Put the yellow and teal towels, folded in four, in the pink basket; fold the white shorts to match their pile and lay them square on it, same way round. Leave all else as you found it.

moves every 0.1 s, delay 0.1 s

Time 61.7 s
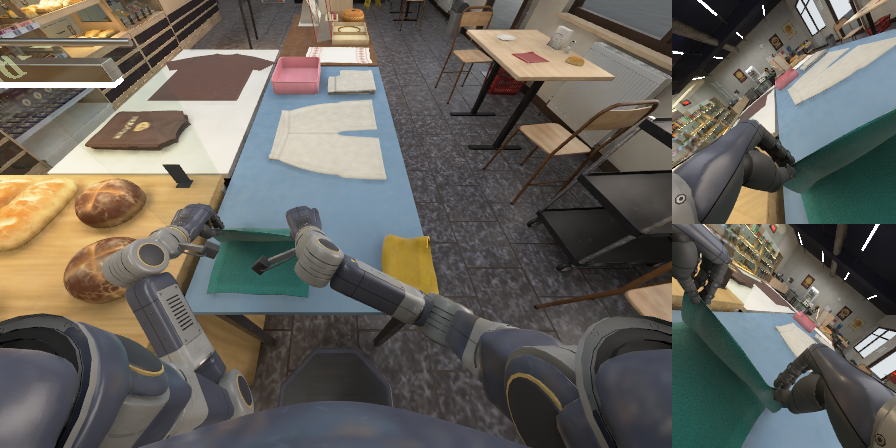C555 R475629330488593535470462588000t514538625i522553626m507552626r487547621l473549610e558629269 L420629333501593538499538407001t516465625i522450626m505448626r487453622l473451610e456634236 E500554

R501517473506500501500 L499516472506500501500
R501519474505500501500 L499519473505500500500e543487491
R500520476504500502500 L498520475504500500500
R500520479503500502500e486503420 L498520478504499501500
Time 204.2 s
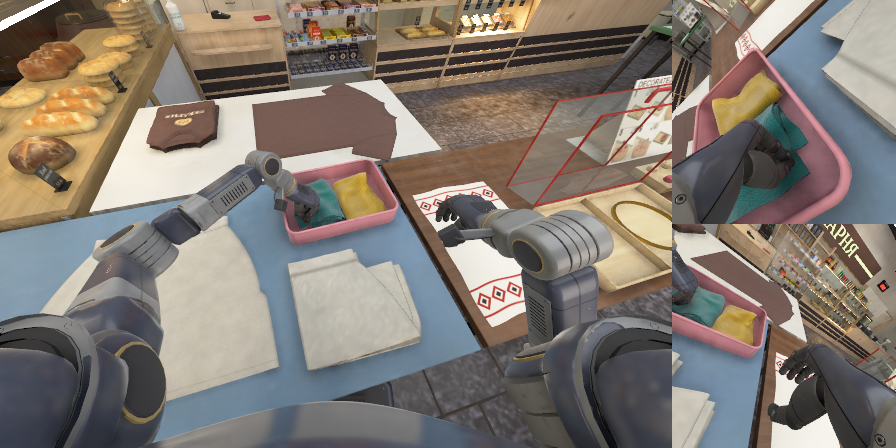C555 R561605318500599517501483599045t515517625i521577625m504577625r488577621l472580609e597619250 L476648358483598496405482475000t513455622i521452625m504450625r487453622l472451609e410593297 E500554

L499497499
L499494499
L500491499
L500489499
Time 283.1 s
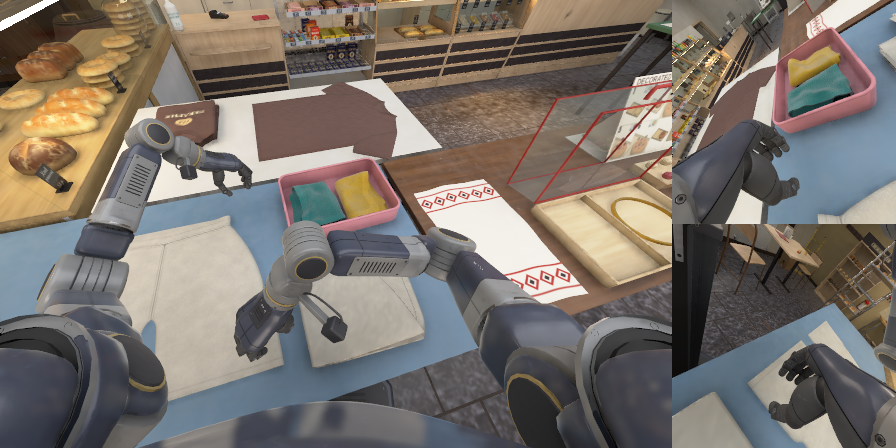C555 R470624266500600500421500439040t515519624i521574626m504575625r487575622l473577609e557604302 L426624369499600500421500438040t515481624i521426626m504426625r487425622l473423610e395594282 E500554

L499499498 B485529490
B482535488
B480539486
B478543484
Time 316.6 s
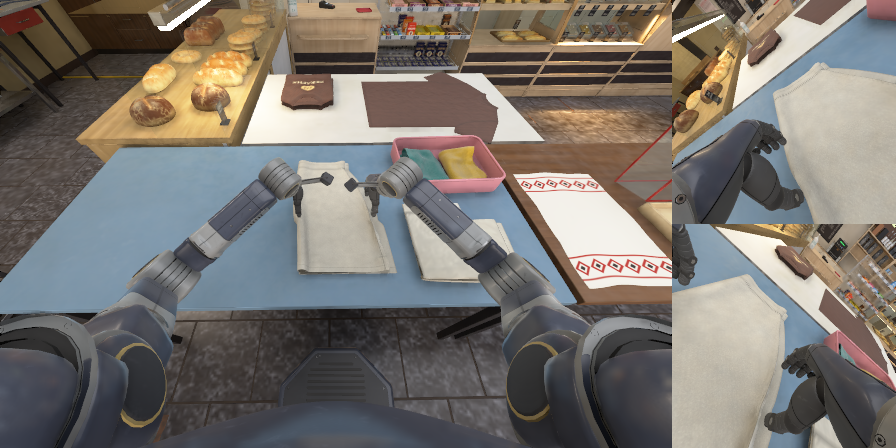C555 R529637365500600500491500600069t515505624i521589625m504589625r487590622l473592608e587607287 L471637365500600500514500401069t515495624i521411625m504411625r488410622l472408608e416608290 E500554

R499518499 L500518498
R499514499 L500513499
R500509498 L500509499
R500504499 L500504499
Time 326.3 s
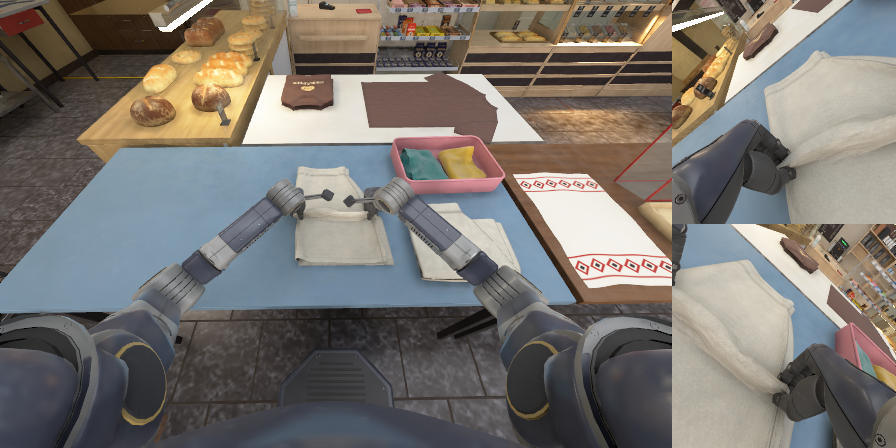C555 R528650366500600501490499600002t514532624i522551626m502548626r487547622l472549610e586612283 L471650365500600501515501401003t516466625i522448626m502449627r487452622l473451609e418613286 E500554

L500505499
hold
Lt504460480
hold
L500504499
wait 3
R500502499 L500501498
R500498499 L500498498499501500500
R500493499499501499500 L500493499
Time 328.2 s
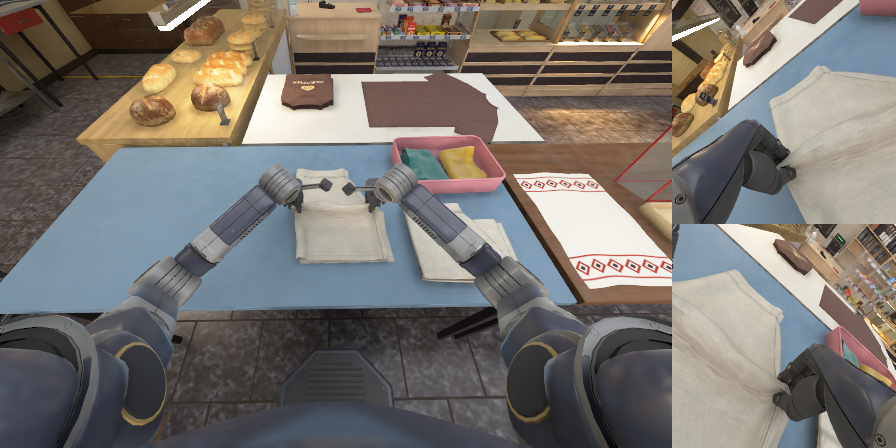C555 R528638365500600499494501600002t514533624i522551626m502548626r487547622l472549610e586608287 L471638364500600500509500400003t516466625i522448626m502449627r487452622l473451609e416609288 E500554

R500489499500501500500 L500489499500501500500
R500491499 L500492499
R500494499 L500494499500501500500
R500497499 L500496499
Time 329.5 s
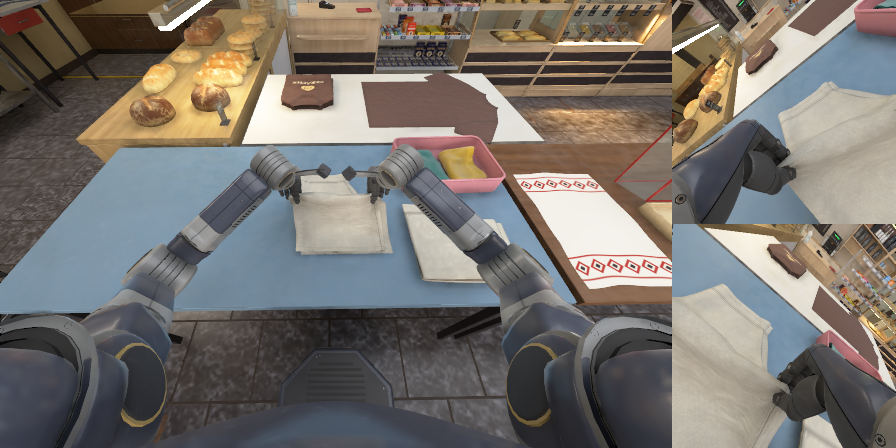C555 R529627365500600499496501600002t514533624i522551626m502548626r487547622l472549610e586604291 L471627364500600500507500400003t516466625i522448626m502449627r487452622l473451609e415605292 E500554

R500471500500501500500 L500471499e498484512
R500471499 L500471499500501500500
R500471499 L500471499
R500471499e500483512 L500472499500501500500
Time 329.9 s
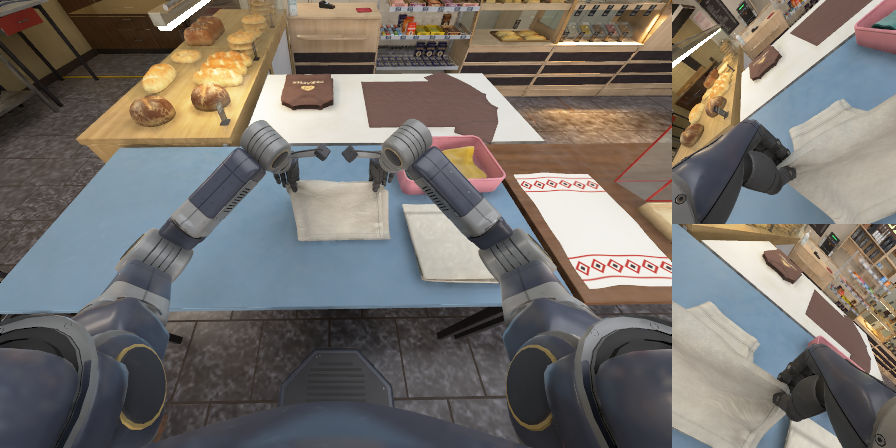C555 R529614365500600499497501600002t514533624i522551626m502548626r487547622l472549610e586599296 L471614365500600500506500400003t516466625i522448626m502449627r487452622l473451609e415599297 E500554

R500472499501501500500e500482511 L499472499
R500472500 L499471499500501500500
R500471500 L500471500
R500471499 L500472500500501500500
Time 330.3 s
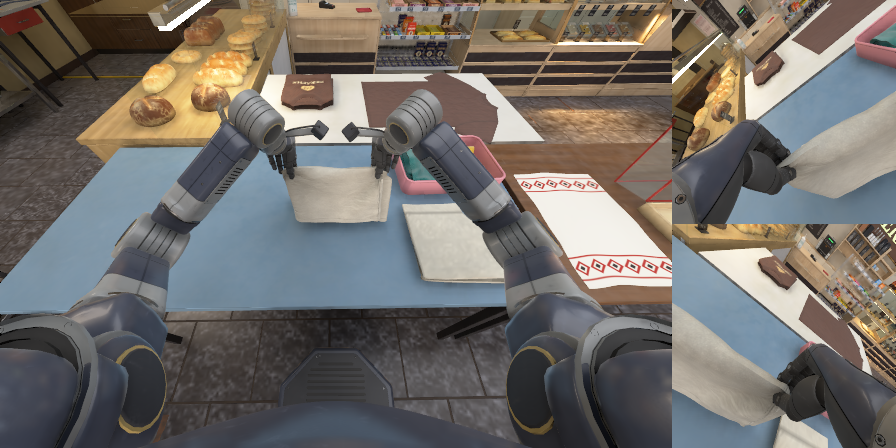C555 R528602365500600500498500600002t514533624i522551626m502548626r487547622l472549610e586591300 L471602365500600500504500400003t516466625i522448626m502449627r487452622l473451609e415592301 E500554

R501471499500501500500 L500472499
R501472499 L500471499500501499500e501480509
R500472499 L500472499
R500474499500501500500 L499474499500501500500
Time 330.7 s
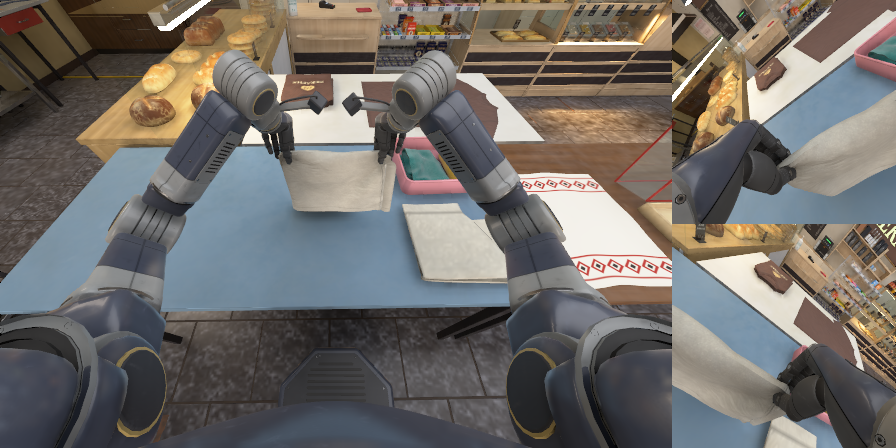C555 R529589365500600500499500600002t514533624i522551626m502548626r487547622l472549610e584584304 L471589365501600500503500400003t516466625i522448626m502449627r487452622l473451609e416584305 E500554

R500478499e499483506 L500478499
R500483499 L500483499
R501488499 L500488498
L500494498
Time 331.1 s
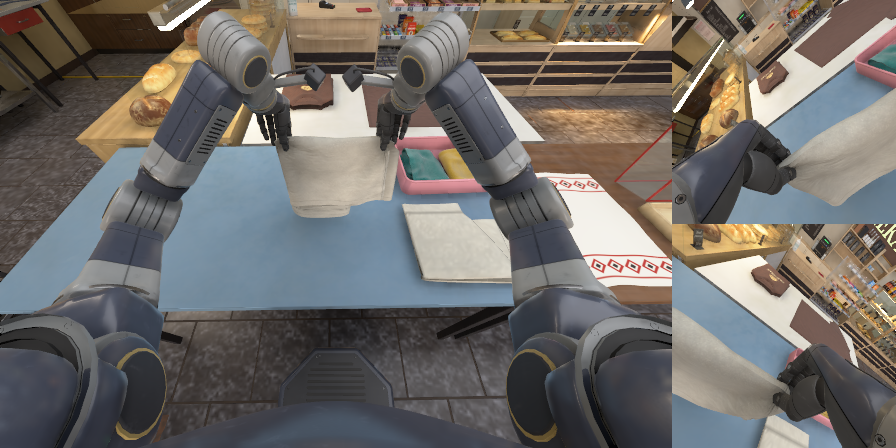C555 R529580366500600500500500600002t514533624i522551626m502548626r487547622l472549610e583576308 L471580365500600500502500400003t516466625i522448626m502449627r487452622l473451609e418577308 E500554

R500498499 L500498499
hold
hold
hold
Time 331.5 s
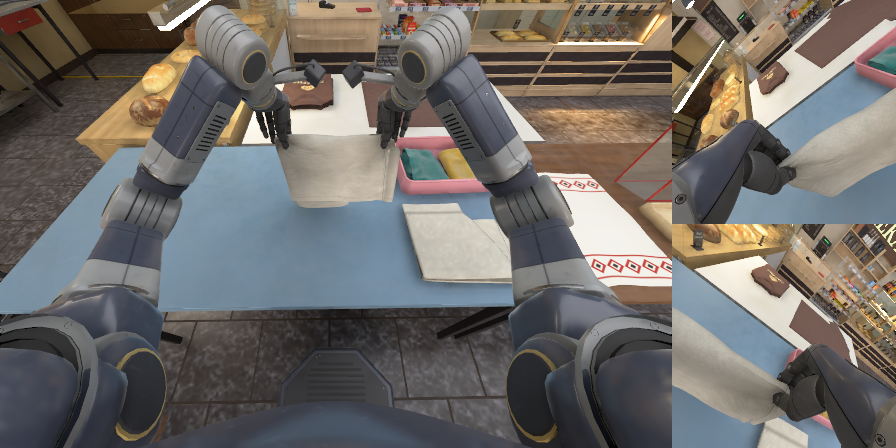C555 R529580366500600500500500600002t514533624i522551626m502548626r487547622l472549610e583576308 L471580365500600500502500400003t516466625i522448626m502449627r487452622l473451609e418577308 E500554

hold
hold
hold
hold
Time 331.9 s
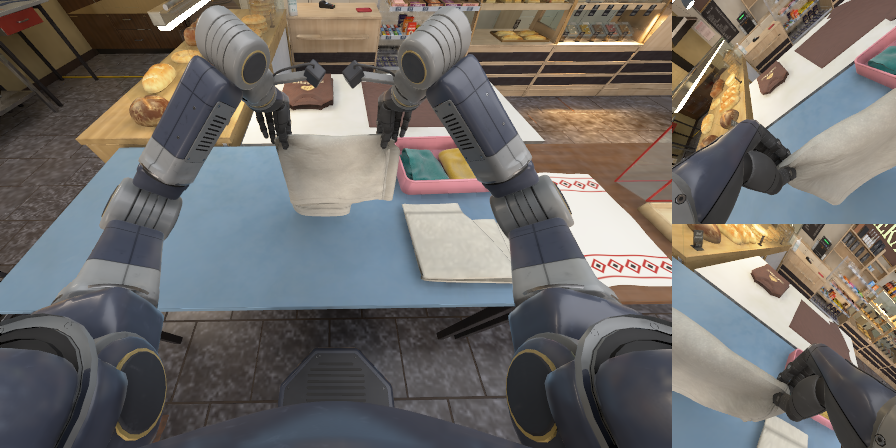C555 R529580366500600500500500600002t514533624i522551626m502548626r487547622l472549610e583576308 L471580365500600500502500400003t516466625i522448626m502449627r487452622l473451609e418577308 E500554

hold
hold
hold
hold
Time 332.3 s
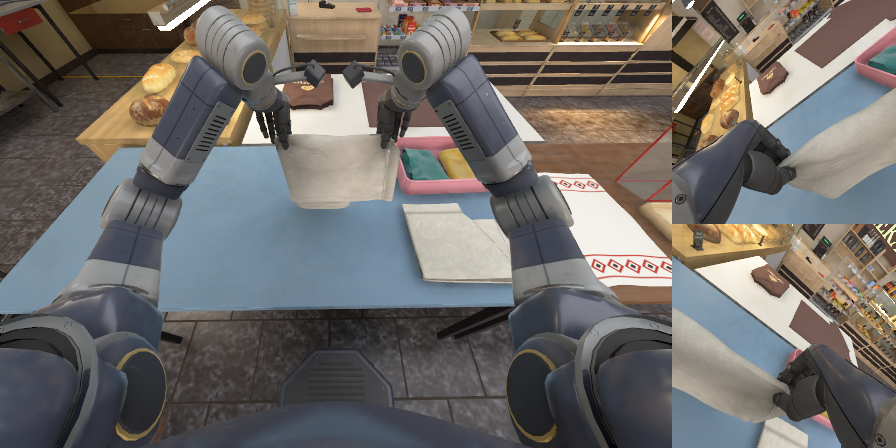C555 R529580366500600500500500600002t514533624i522551626m502548626r487547622l472549610e583576308 L471580365500600500502500400003t516466625i522448626m502449627r487452622l473451609e418577308 E500554

hold
hold
hold
hold
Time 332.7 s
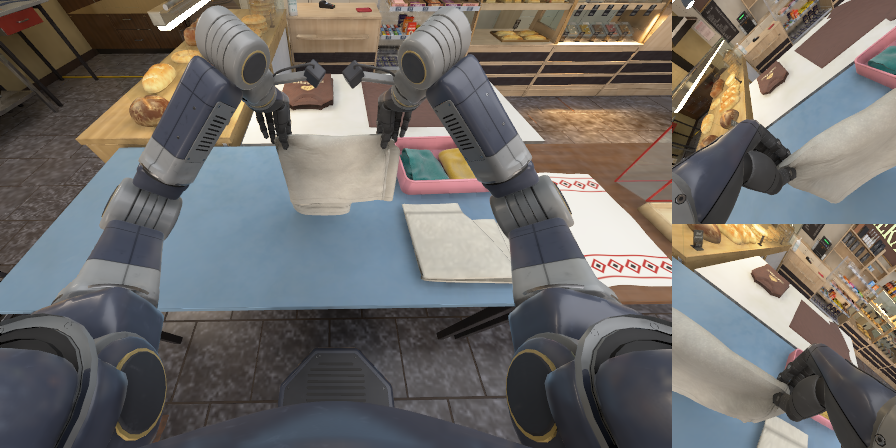C555 R529580366500600500500500600002t514533624i522551626m502548626r487547622l472549610e583576308 L471580365500600500502500400003t516466625i522448626m502449627r487452622l473451609e418577308 E500554

hold
hold
hold
hold
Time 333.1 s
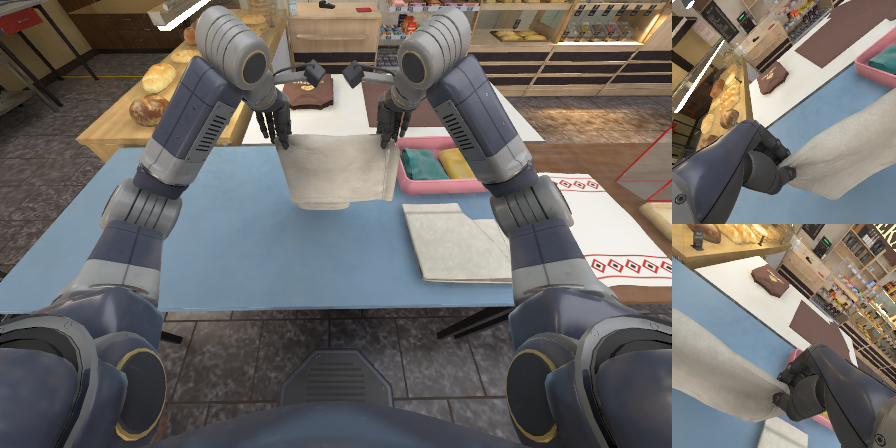C555 R529580366500600500500500600002t514533624i522551626m502548626r487547622l472549610e583576308 L471580365500600500502500400003t516466625i522448626m502449627r487452622l473451609e418577308 E500554

hold
hold
hold
hold
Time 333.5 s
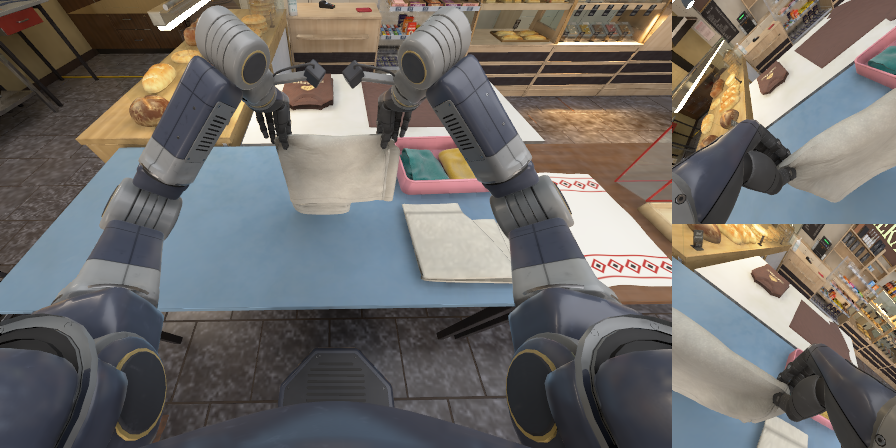C555 R529580366500600500500500600002t514533624i522551626m502548626r487547622l472549610e583576308 L471580365500600500502500400003t516466625i522448626m502449627r487452622l473451609e418577308 E500554

B500497500
B500489500
B500480501
B500470501
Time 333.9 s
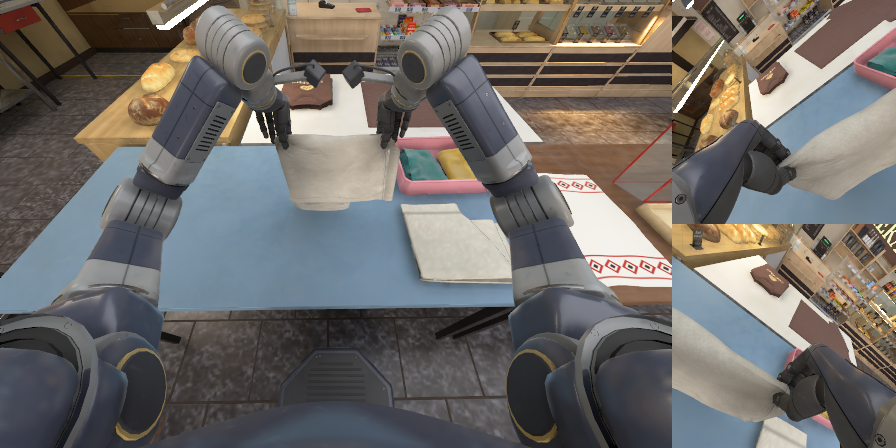C555 R529580366501600500500500600002t514533624i522551626m502548626r487547622l472549610e585576307 L471580365501600500502500400003t516466625i522448626m502449627r487452622l473451609e419577308 E500554

B500461501
B500454501
B501448501
B501443501
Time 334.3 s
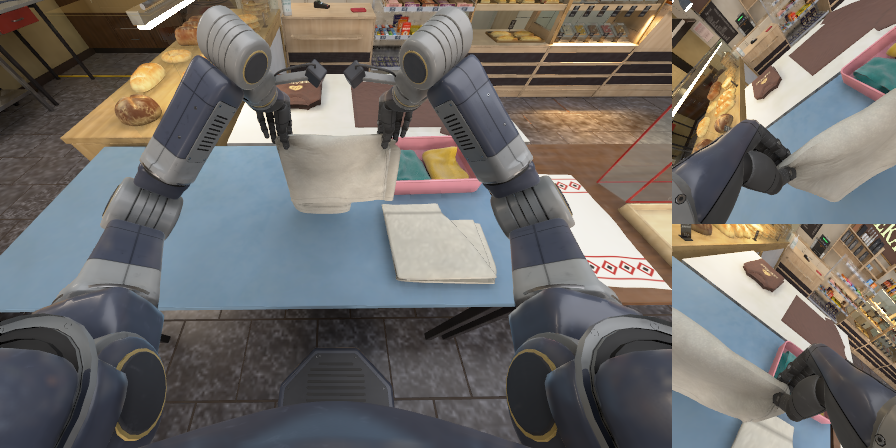C555 R529580366500600500500500600002t514533624i522551626m502548626r487547622l472549610e584576308 L471580365500600500502500400003t516466625i522448626m502449627r487452622l473451609e418577308 E500554

B500439502
B500437502
B500435502
B501436501
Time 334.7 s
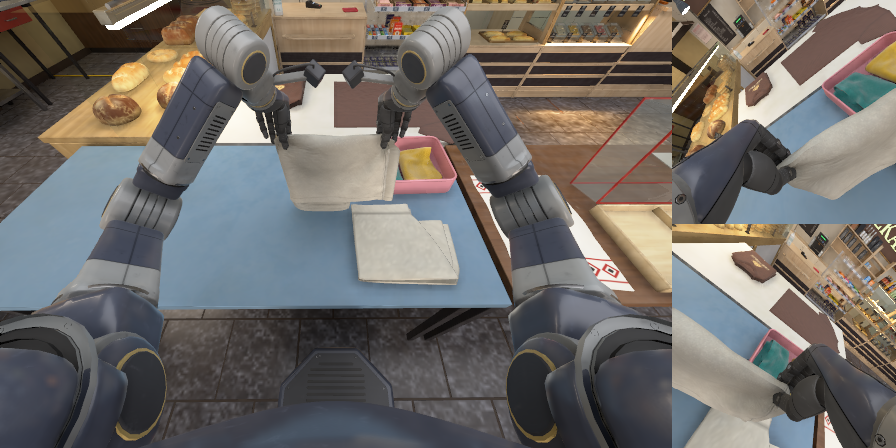C555 R529580366500600500500500600002t514533624i522551626m502548626r487547622l472549610e583576308 L471580365500600500502500400003t516466625i522448626m502449627r487452622l473451609e418577308 E500554

B501438501
B500441501
B500445502
B500451502
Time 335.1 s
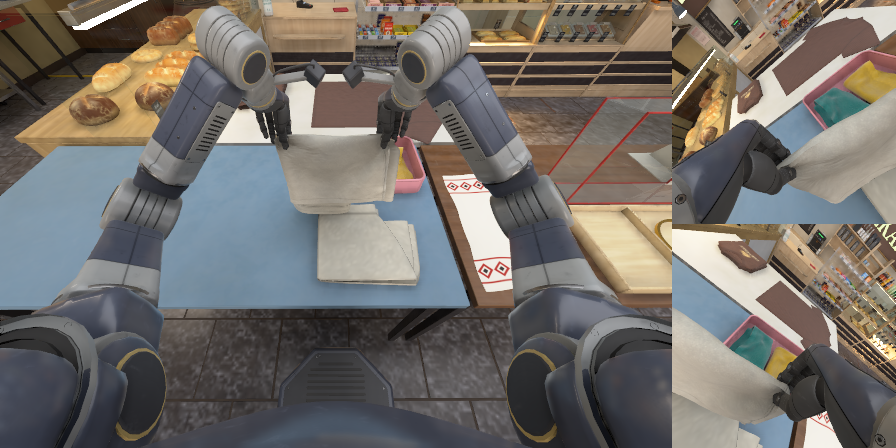C555 R528580366500600500500500600002t514533624i522551626m502548626r487547622l472549610e582576307 L471580365500600500502500400003t516466625i522448626m502449627r487452622l473451609e417577308 E500554

B500458501
B500466500
B501475500
B500484501
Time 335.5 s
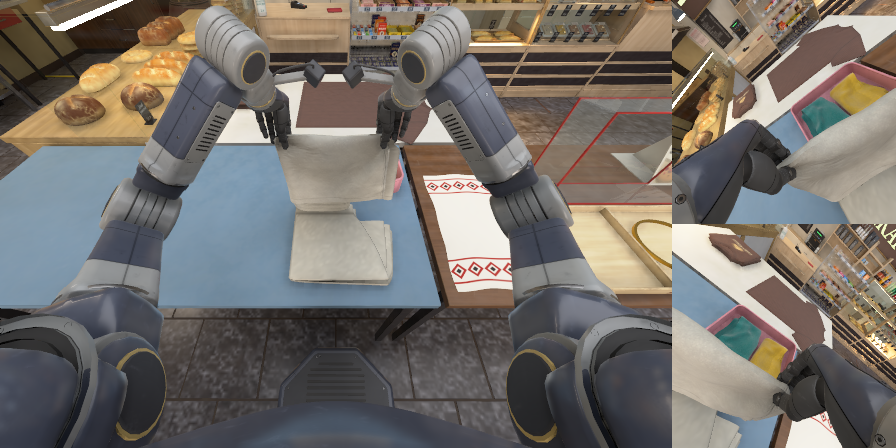C555 R528580366500600500500500600002t514533624i522551626m502548626r487547622l472549610e580576308 L470580365500600500502500400003t516466625i522448626m502449627r487452622l473451609e415577308 E500554

hold
hold
hold
hold
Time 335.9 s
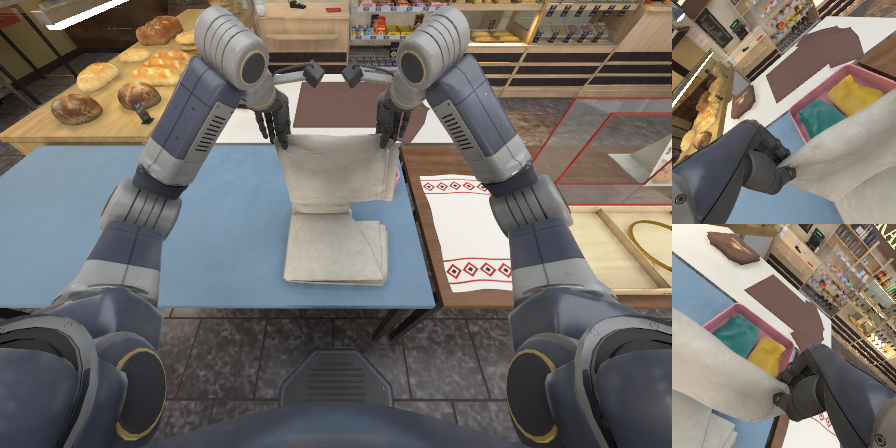C555 R528580366500600500500500600002t514533624i522551626m502548626r487547622l472549610e583576308 L470580365500600500502500400003t516466625i522448626m502449627r487452622l473451609e417577308 E500554

hold
hold
hold
hold
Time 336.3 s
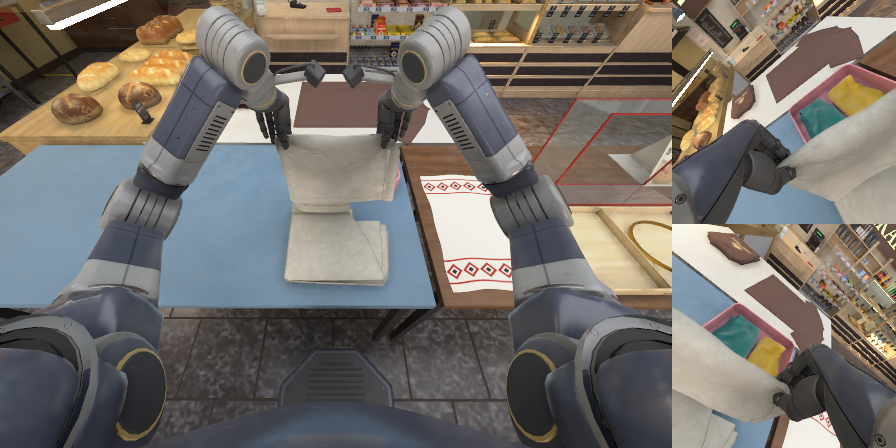C555 R529580366500600500500500600002t514533624i522551626m502548626r487547622l472549610e583576307 L471580365500600500502500400003t516466625i522448626m502449627r487452622l473451609e417577308 E500554

hold
hold
hold
hold
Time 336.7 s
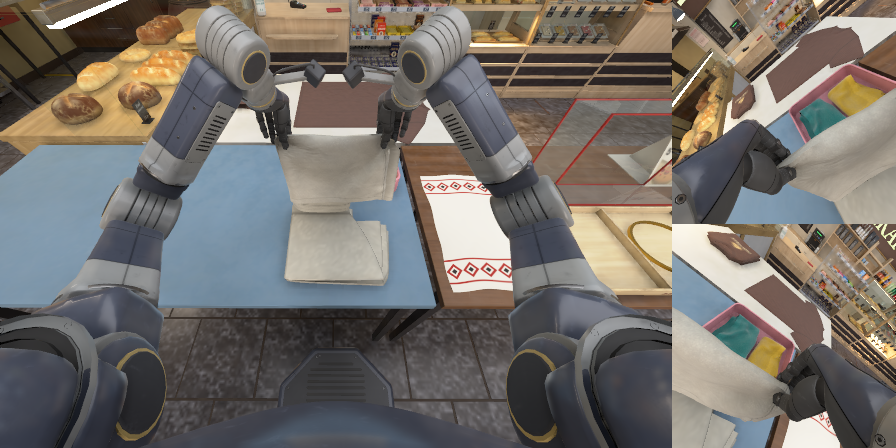C555 R529580366500600500500500600002t514533624i522551626m502548626r487547622l472549610e583576308 L471580365500600500502500400003t516466625i522448626m502449627r487452622l473451609e418577308 E500554

hold
hold
hold
hold
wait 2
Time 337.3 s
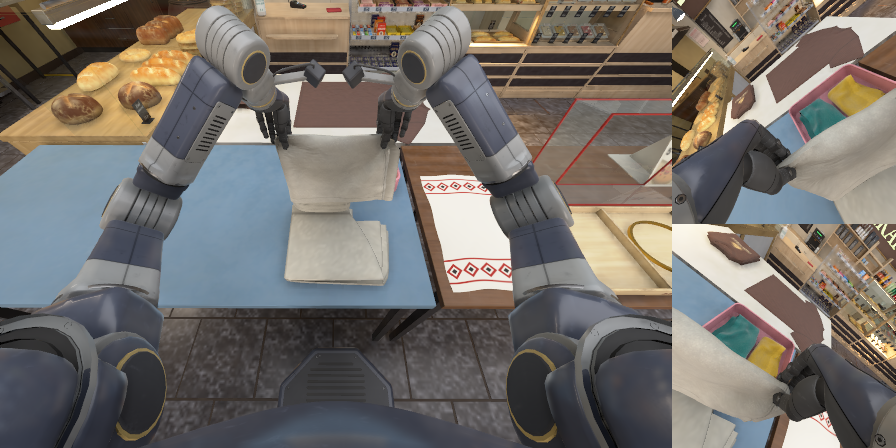C555 R529580366500600500500500600002t514533624i522551626m502548626r487547622l472549610e583576308 L471580365500600500502500400003t516466625i522448626m502449627r487452622l473451609e418577308 E500554

R500495500501500500500 L500495500501500500500
R500491502503500500500 L500491502503501500500
R500489503505500500500 L500489503505501500500
R500489505506500500500 L499489505506501500500
R500493506507501500500 L499492506507501500500
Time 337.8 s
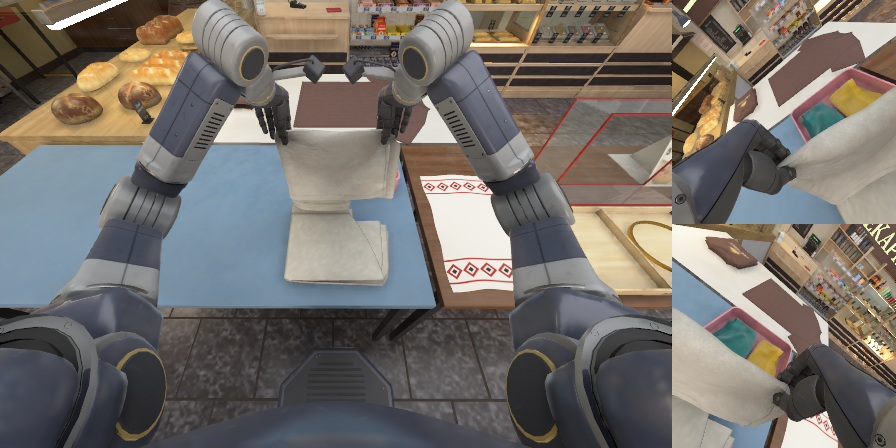C555 R528577367500600505500495600002t514533624i522551626m502548626r487547622l472549610e583574308 L471577367500600505501505400003t516466625i522448626m502449627r487452622l473451609e417576308 E500554

R499498506507500500500 L499497507508500500500
R500500507507500500500 L500500507508500500500
R500500508507500500500 L500500508507500500500
R500499508507500500500 L499499508507500500500
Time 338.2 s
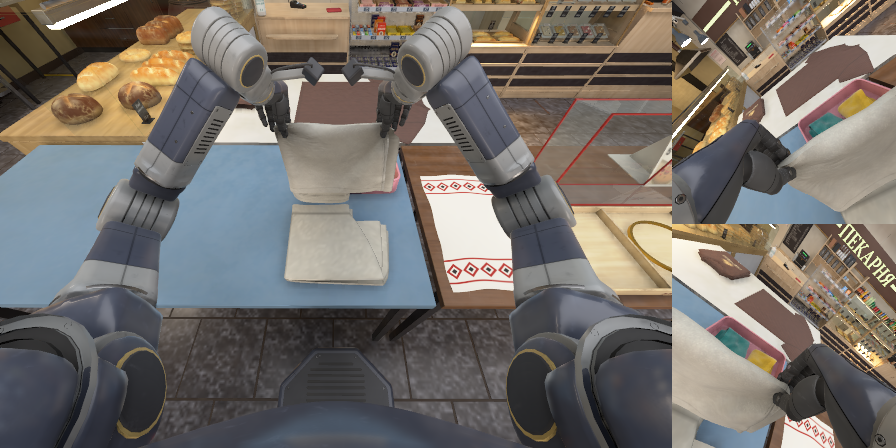C555 R529576372500599516500484599002t514533624i522551626m502548626r487547622l472549610e584576307 L471576371500599516501516401002t516466625i522448626m502449627r487452622l473451609e416578307 E500554

R500499508508500500500 L499499508508500500500
R499499507508500500500 L499499507507500500500
R499499506506499500500 L500499506506500500500
R500500505505499501500 L500499505505500500500
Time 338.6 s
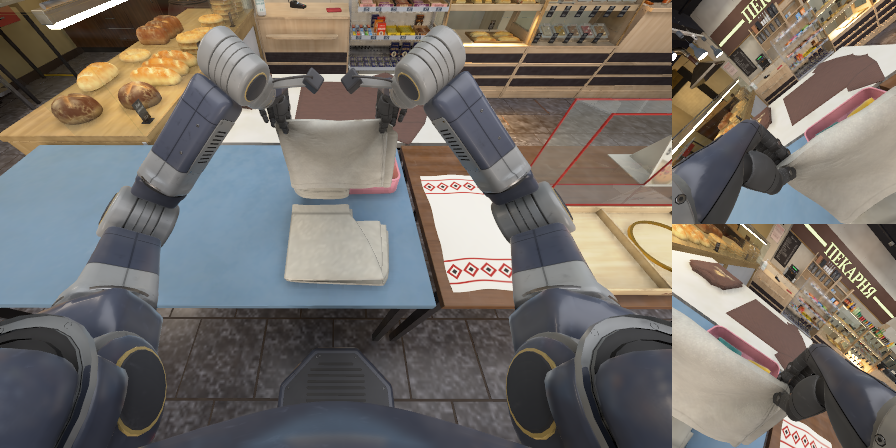C555 R528576376500596527500473596002t514533624i522551626m502549626r487547622l472549610e585579306 L470576376500596527501527404002t516466625i522448626m502449627r487452622l473451609e415580306 E500554

R501500503504500501500 L500499503504500500500
hold
R500498499
hold
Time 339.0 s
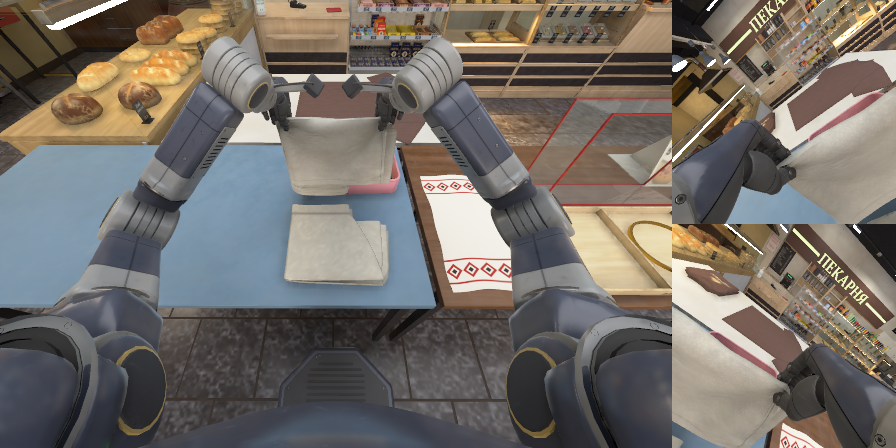C555 R528576378500595531499469595002t514533624i522551626m502549626r487547622l472549610e585580305 L470576377500595531501531405002t516466625i522448626m502449627r487452622l473451609e415581305 E500554

hold
hold
hold
hold
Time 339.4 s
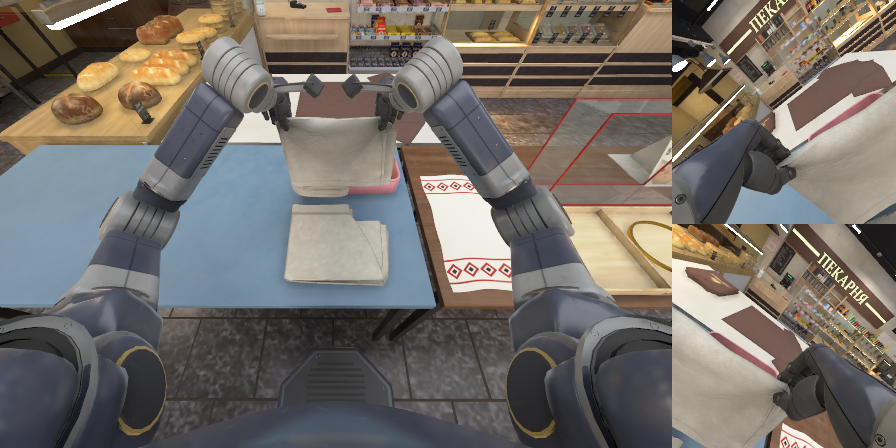C555 R528576378500595531499469595002t514533624i522551626m502549626r487547622l472549610e585580305 L470576377500595531501531405002t516466625i522448626m502449627r487452622l473451609e415581305 E500554

hold
hold
hold
hold
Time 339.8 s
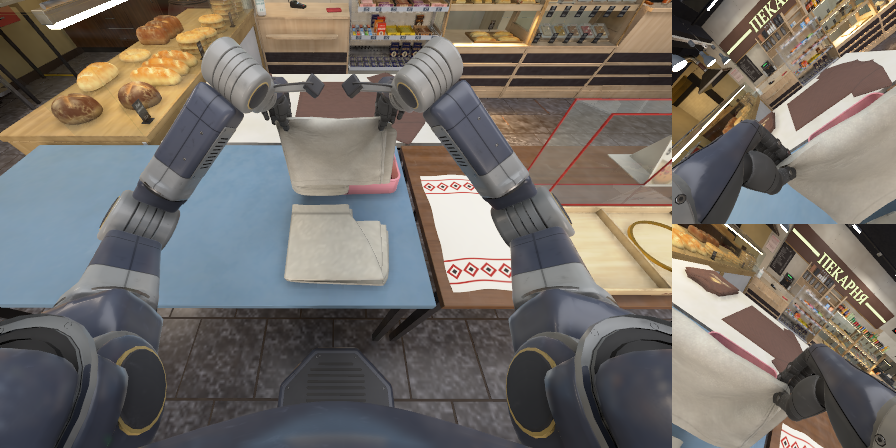C555 R528576378500595531499469595002t514533624i522551626m502549626r487547622l472549610e585580305 L470576377500595531501531405002t516466625i522448626m502449627r487452622l473451609e415581305 E500554

hold
hold
hold
R500502498 L500502498
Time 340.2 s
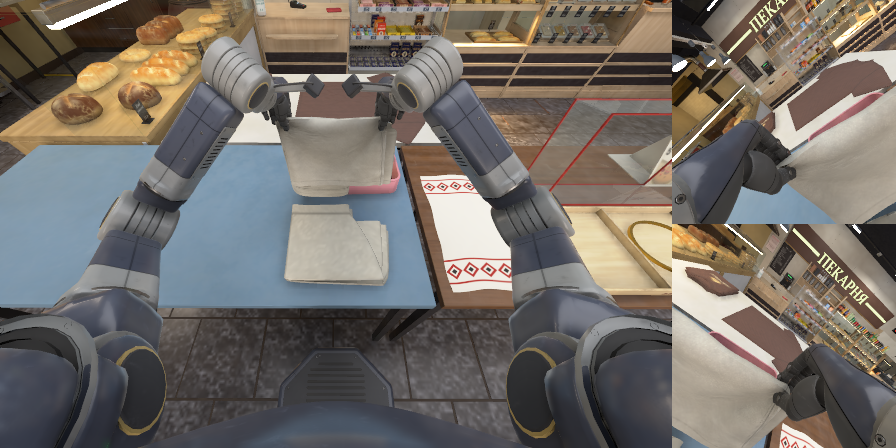C555 R528576378500595531499469595002t514533624i522551626m502549626r487547622l472549610e585580305 L470576377500595531501531405002t516466625i522448626m502449627r487452622l473451609e415581305 E500554

R500505497 L500505498
R500509496501500500500 L499509497501500500500
R500511496e504507495 L499511496502500501500e495507495
R499511495501500500500 L499511495
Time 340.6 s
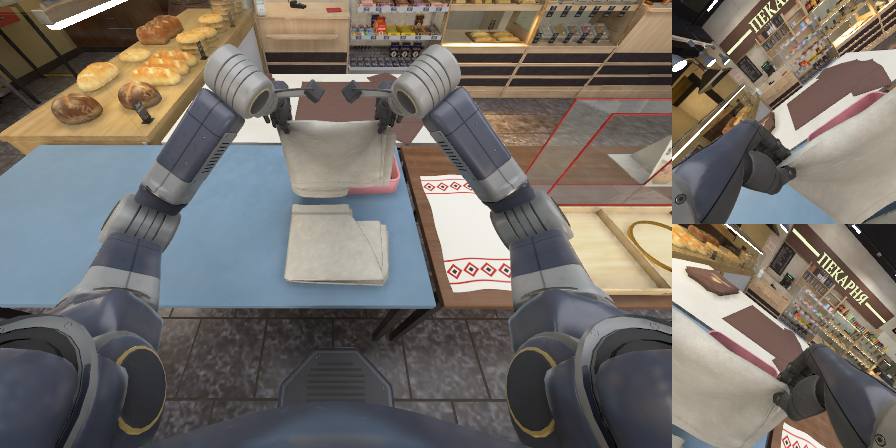C555 R528579377500595532499468595002t514533624i522551626m502549626r487547622l472549610e586583304 L470579377500595532501532405002t516466625i522448626m502449627r487452622l473451609e413584304 E500554

R500510493502500500500 L500509493501500500500
R500509491 L500509492501500500500
R500508490501500500500 L499508490502500500500
R500508489 L499508488
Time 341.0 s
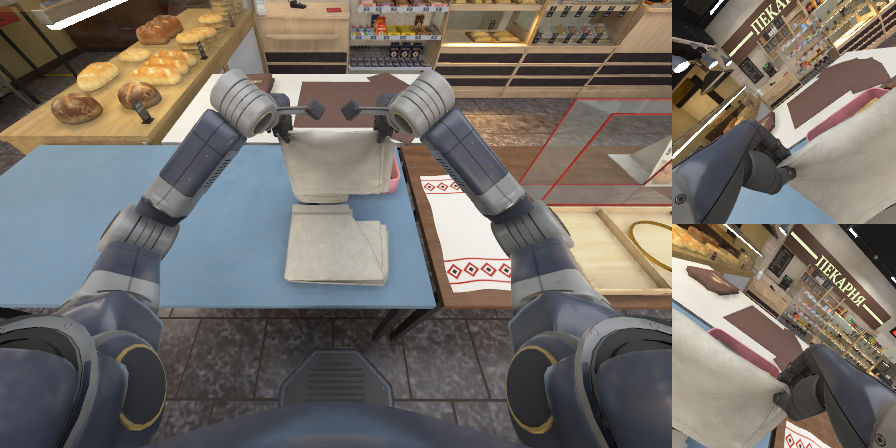C555 R528584374500594533499467594002t514533624i522551626m502549626r487547622l472549610e588587301 L470584374499594534500534406002t516466625i522448626m502449627r487452622l473451609e412588301 E500554

R501508488501500500500 L500508488501500500500
R501508488502500499500 L500508488501500500500
R500509488 L500508488502500500500
R500509489501500500500 L500509489
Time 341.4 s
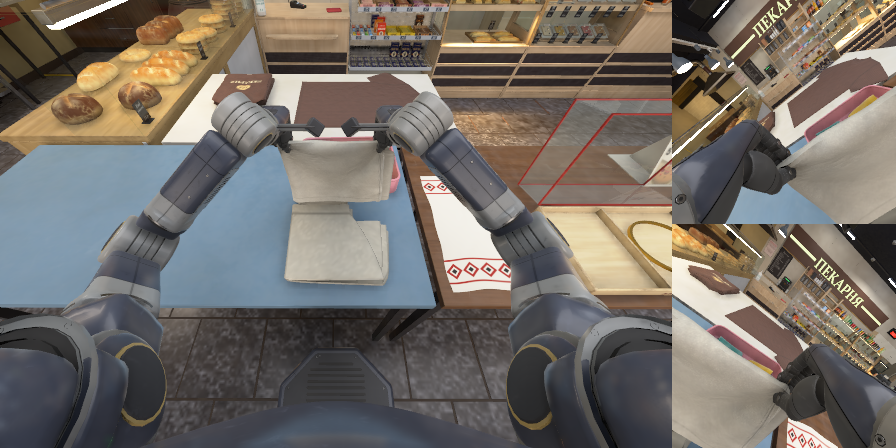C555 R528587371500594535499465594002t514533624i522551626m502549626r487547622l472549610e589591299 L470587370499594535501535406002t516466625i522448626m502449627r487452622l473451609e411592299 E500554

R500509490 L499509491501500500500
R500509491502500500500 L500510491501500500500
R500510491e505508492 L500510491501500500500
R501510491501500500500 L500510491501500500500e496507492
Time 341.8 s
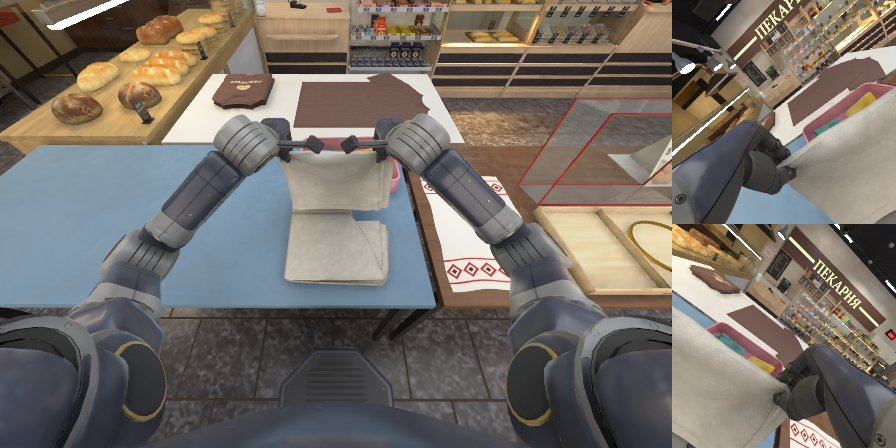C555 R528592367500593537499463593001t514534624i522551626m502549626r487547622l472549610e590595296 L470592366500593537501537407002t516466625i522447626m502449627r487452622l473451609e410597295 E500554

R501510491501500500500 L500510491502500500500
R501510491502500500500 L500510491
R500510491 L500510491501500500500
R500509493501500500500 L501509492501500500500
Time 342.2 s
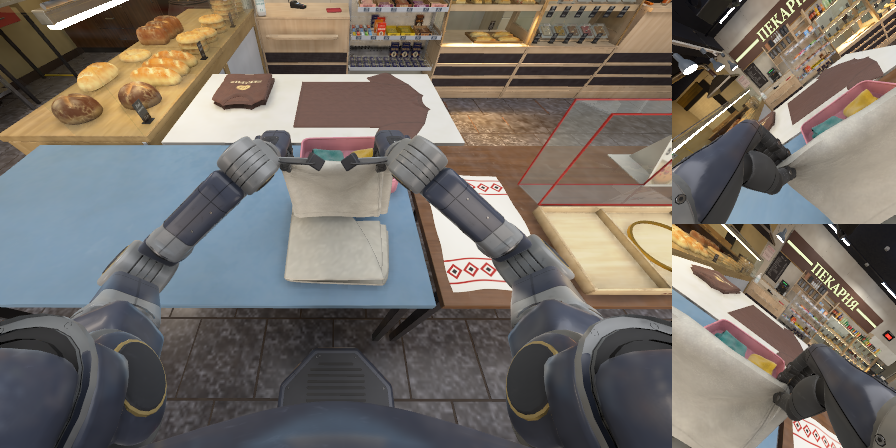C555 R528597363500592539499461592001t514534624i522551626m502549626r487547622l472549610e592600291 L470597363500592539501539408002t516466625i522447626m502449627r487452622l473451609e409602290 E500554

R500508494501500500500 L501508494501500500500
R500506495 L500506495
R500503496 L500504496501500500500
R500501497
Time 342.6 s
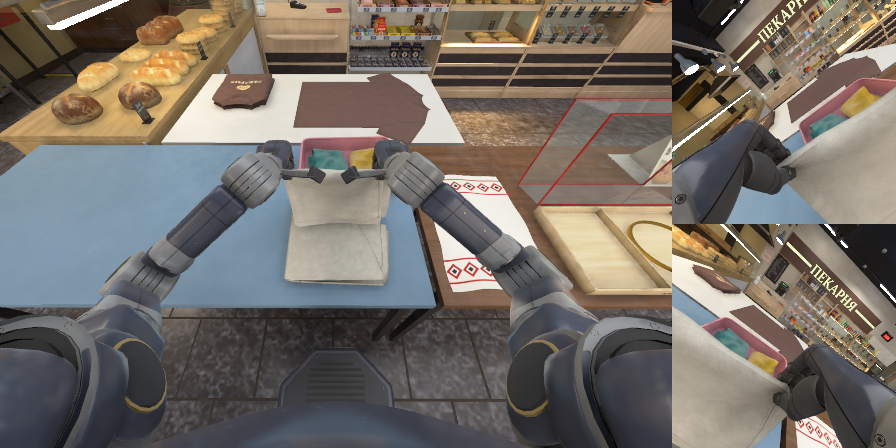C555 R528601361500592540499460592001t514534624i522551626m502549626r487547622l472549610e592603288 L470601361500592540501540408002t516466625i522447626m502449627r487452622l473451609e408604287 E500554

hold
hold
hold
hold
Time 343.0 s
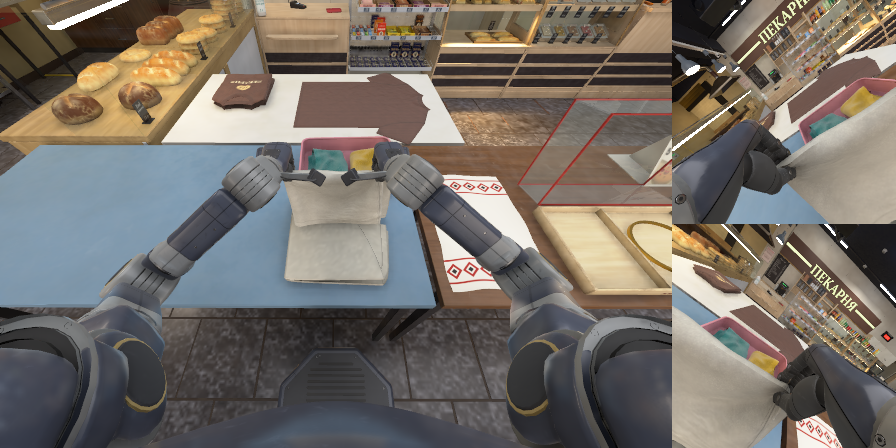C555 R528601361500592540499460592001t514534624i522551626m502549626r487547622l472549610e592603288 L470601360500591541501541409002t516466625i522447626m502449627r487452622l473451609e408605287 E500554

hold
R500499499501500500500
hold
hold
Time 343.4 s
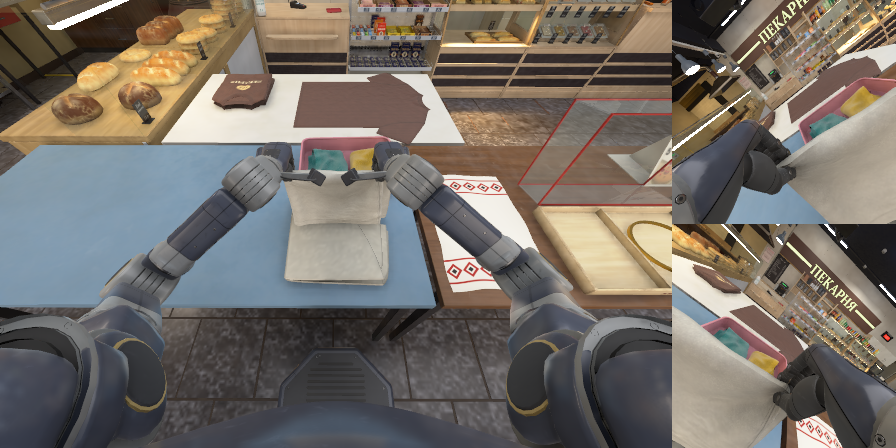C555 R528601361500591541499459591001t514534624i522551626m502549626r487547622l472549610e592603288 L470601360500591541501541409002t516466625i522447626m502449627r487452622l473451609e409605287 E500554

hold
hold
R500499496 L499498495
R500498492 L499498492
R501497488501500500500 L500498488
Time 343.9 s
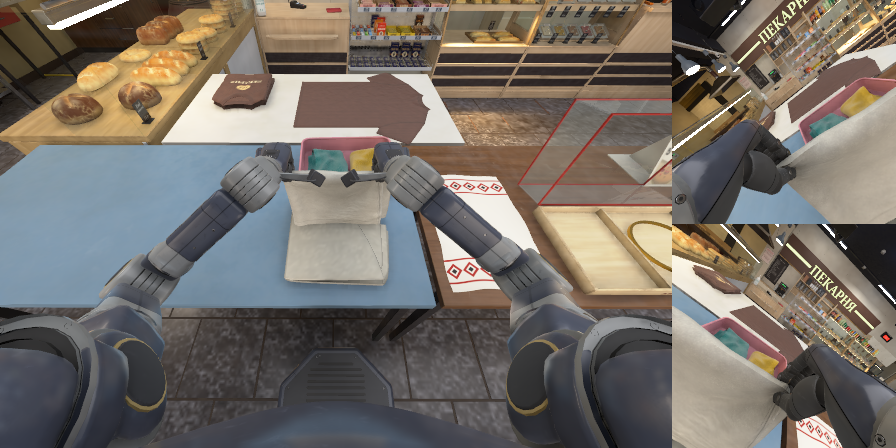C555 R528601360500591541499459591001t514534624i522551626m502549626r487547622l472549610e592603287 L470601359500591541501541409002t516466625i522447626m502449627r487452622l473451609e408605286 E500554

R501497485e503502496 L500497485501500501500
R500498484501501500500e503502496 L500497484
R500498484502501500500e502503495 L500498484501500500500
R500499484e502505494 L500500484501500500500
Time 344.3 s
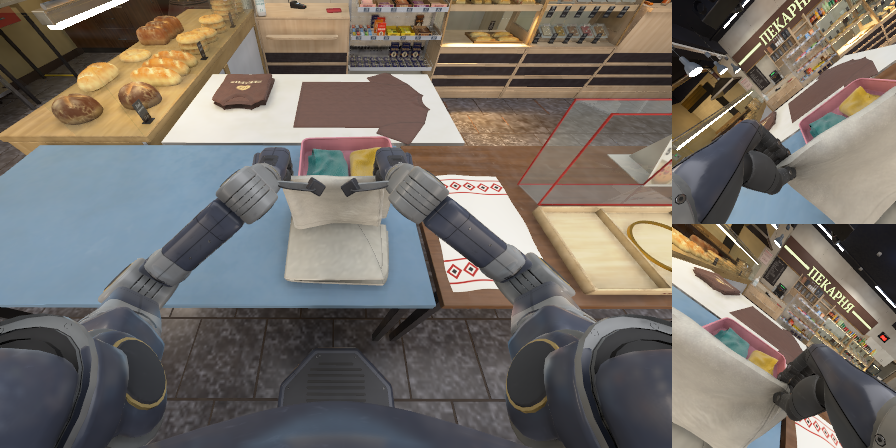C555 R528600353500590543500457590001t514534624i522551626m502549626r487547622l472549610e593605285 L470600353499591542500542409002t516466625i522447626m502449627r487452622l473451609e408607284 E500554

R500500484501500500500e502505494 L499500484501500500500e497503494
R500501484 L500501484501500500500e497503494
R500502484501500500500 L500502484501500500500e498505492
R501503484 L500503484501500500500e499506491
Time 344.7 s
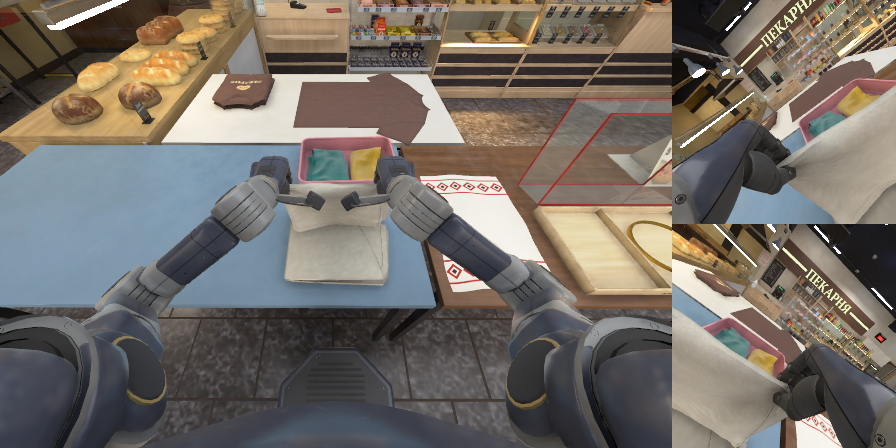C555 R528601347500590544500456590001t514534624i522552626m502549626r487547622l472549610e593607282 L470601346499590543500543410002t516466625i522447626m502449627r487452622l473451609e407609281 E500554

R500504484501500500500 L500503484501500500500
R500504485501500500500 L500504484501500500500
R501503485501500500500 L500504485502500500500
R501504485501500500500 L500504485
